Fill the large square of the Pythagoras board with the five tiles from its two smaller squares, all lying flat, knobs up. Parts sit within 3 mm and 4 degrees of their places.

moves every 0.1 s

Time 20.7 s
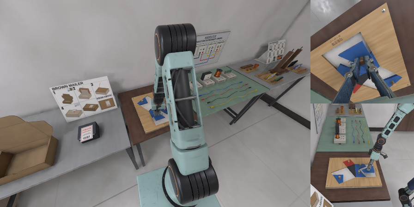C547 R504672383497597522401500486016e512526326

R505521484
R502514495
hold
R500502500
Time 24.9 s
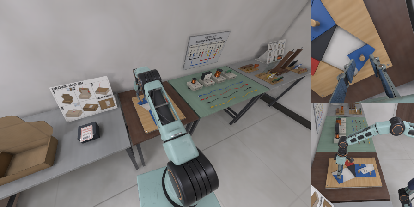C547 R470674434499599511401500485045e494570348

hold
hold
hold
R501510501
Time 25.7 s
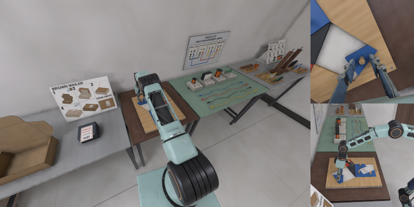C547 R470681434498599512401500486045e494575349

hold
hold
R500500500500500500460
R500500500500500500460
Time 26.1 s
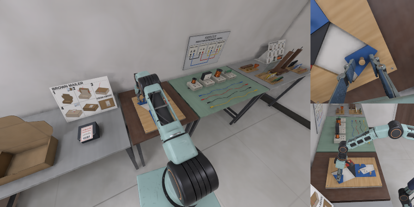C547 R469682435498599512401500486042e494575350

R500500500500500500460
R500500500500500500463
hold
hold
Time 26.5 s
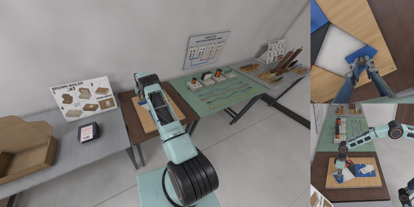C547 R469682435498599512401500486016e494575350

hold
hold
R500494500
R501486499
R506474495
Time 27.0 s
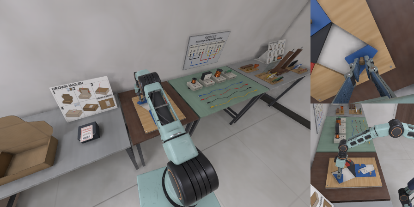C547 R470678434498599513401500486016e494573349

R513468490
R524473481
R534485473
R539494468
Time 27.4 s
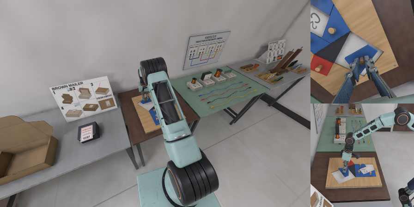C547 R479669427498599513401500486016e499554344

R540498467
R540500467
R540500468
R540500468
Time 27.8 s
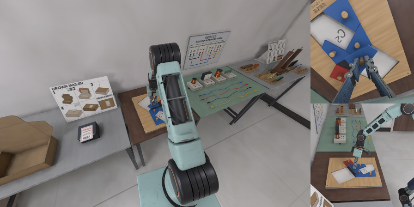C547 R499668411498599513401500486016e508540338

R540500468
R540500468
R539500468
R539502468
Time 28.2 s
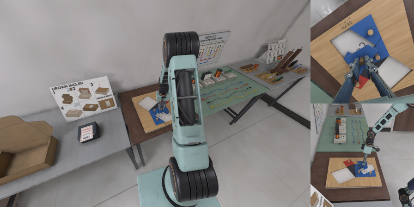C547 R514668398498599513401500486016e518531332

R538506469
R531515475
R522521482
R512520490
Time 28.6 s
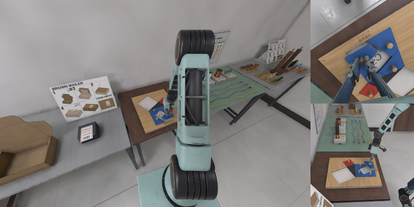C547 R527674387498599513401500486016e527530332

R505513497
R501506500
hold
hold
hold
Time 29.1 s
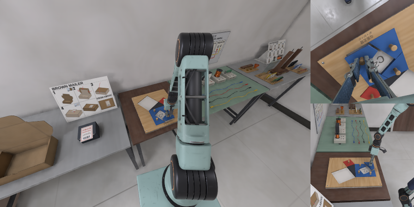C547 R528677386498599513401500486016e527532333

R499503498
R499505497501501499500
R499505498
R499504500500500500500
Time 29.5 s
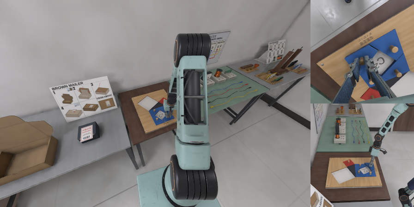C547 R528679386499599513401501487016e526532334

R498502501
R498501501
R498503500
R500505500
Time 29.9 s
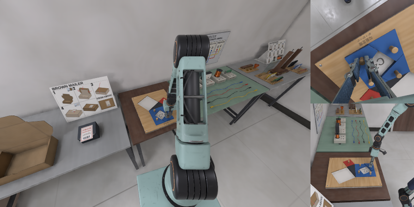C547 R527680386499599513401501487016e526533335

R501505500
R502504499
hold
hold
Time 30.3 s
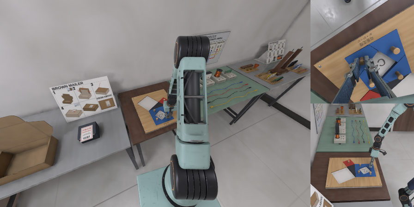C547 R528682386499599513401500487016e527534336

hold
R501501499500500500515
hold
R500500500
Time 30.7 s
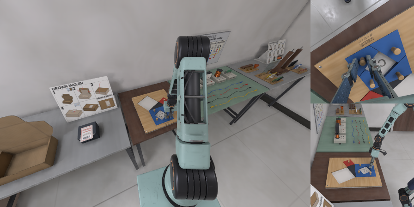C547 R528682385499599513401500487031e527534336

hold
R500499501500500500514
R500494500
R500486502
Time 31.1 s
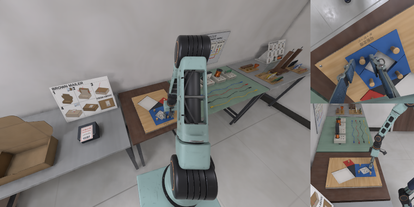C547 R528680385499599513401500487045e527534335

R499477511
R497473524499500500500
R496481538497500499500
R495491549496500499500
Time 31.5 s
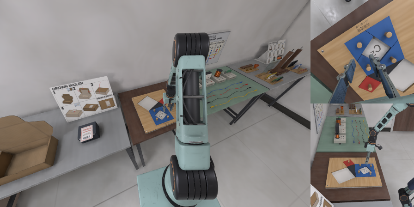C547 R527671398499599511401501487045e525532334

R494498554496500500500
R495500555497500500500
R495500555498499500500
R494501554498499499500
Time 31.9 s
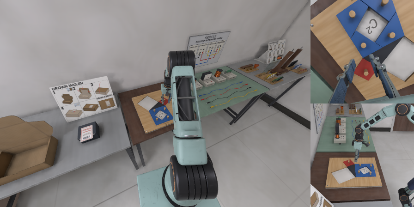C547 R525671421499600504401500486045e523548345

R494503549498500499500
R495506542499500500500
R497507527500500500500
R499507513
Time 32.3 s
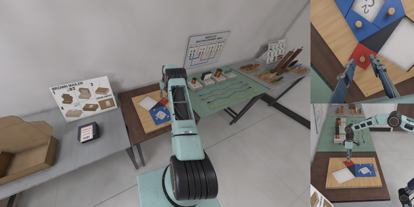C547 R523673436500600501401500486045e522569354

R499504505
hold
hold
hold
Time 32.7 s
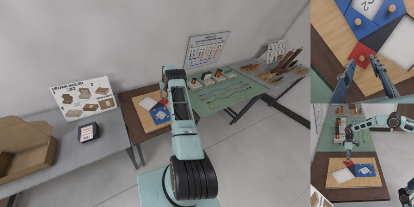C547 R523674437500600502401500486045e522570354

R500510501
R501519501
R501519500
R500513500
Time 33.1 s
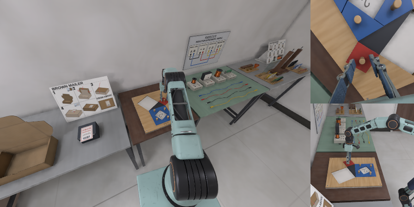C547 R523681437500600502401500486045e522574355

R500506500
hold
hold
R500500500500500501460
R500500500500500501460
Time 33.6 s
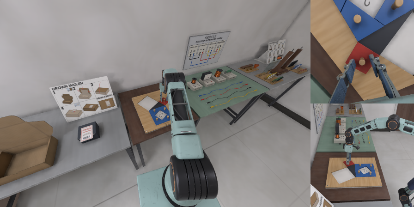C547 R523682437499600502401500486043e523575355

R500500500500500500460
R500500500500500500466
R500500500
hold
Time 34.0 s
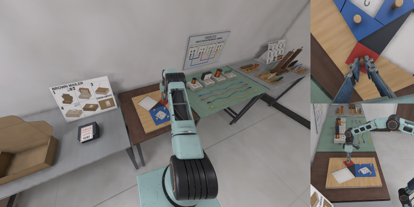C547 R523682437499600502401499486016e523575355

hold
hold
R500494500
R500486499
R498475493
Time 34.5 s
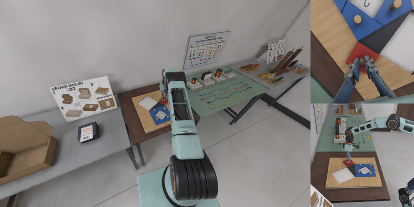C547 R523679437499600502401499486016e523573355

R496468484
R493473469
R491485456e489449478
R489494451e488455477
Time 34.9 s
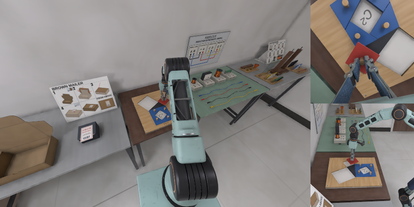C547 R520669424499600503401499486016e520552347

R489498450e491463478
R489502449e493469479
R489505451e494475481
R491514461
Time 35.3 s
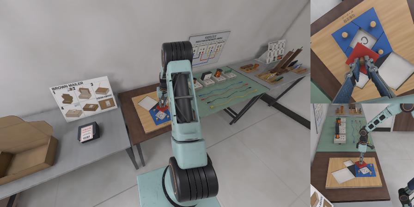C547 R515669403499600503401500486016e517538338

R494522471
R497520485
R499513495
R500506499
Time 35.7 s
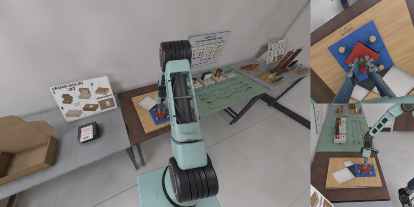C547 R514677395499600502401500486016e516538338

hold
R500500500
hold
hold
R500503500
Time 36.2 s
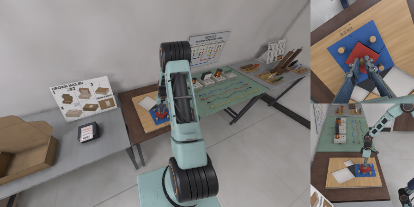C547 R514677395499600502401500486016e516539338

R499505500
R499507500501500499500
R500507500
R500506500
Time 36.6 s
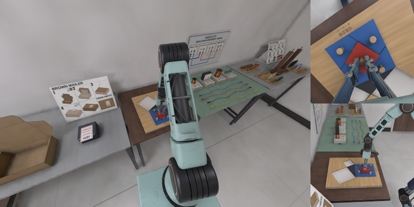C547 R513680395500600503401500486016e515540339

R500504500
R500503500
hold
R500501500
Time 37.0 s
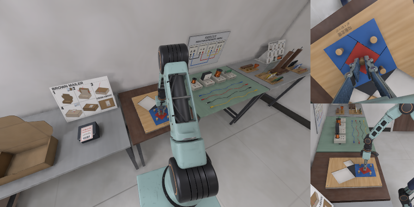C547 R513681395500600503401500486016e515541340

hold
hold
R500501500500500500515
hold
hold
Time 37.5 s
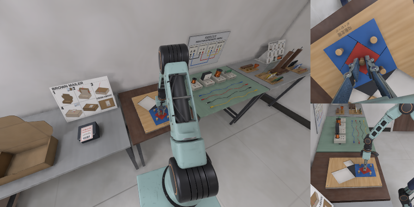C547 R513682395500600503401500486025e515541340

hold
hold
hold
R500496500500500500514
R500489500
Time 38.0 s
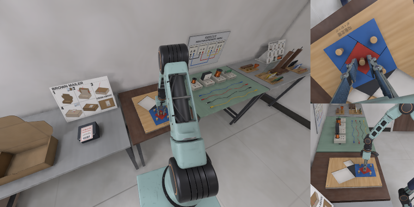C547 R513681395500600503401500486034e515541340

R500479499500500500534
R500468498
R502459494500500500538
R504455487
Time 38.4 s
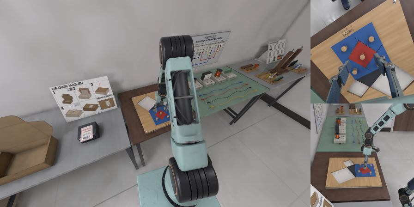C547 R514668394500600503401500486079e516532333

R506456478499500500538
R507461471
R508470472499500500539
R507480478
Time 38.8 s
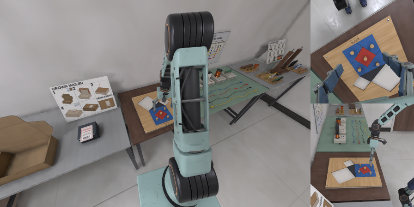C547 R517651383500600503401500486125e518519319

R504491486
R501497494
hold
hold
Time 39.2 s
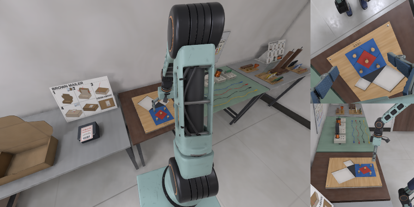C547 R518648379500600503401500486138e519517315

hold
hold
hold
hold
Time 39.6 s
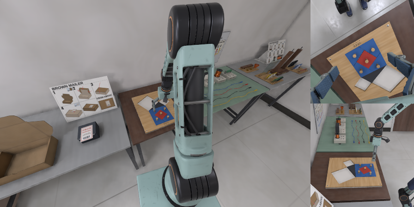C547 R518649379500600502401500486138e519517315

hold
hold
hold
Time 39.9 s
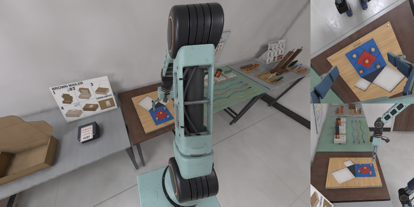C547 R517649379500600502401500486138e519517315

hold
hold
hold
hold
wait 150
done
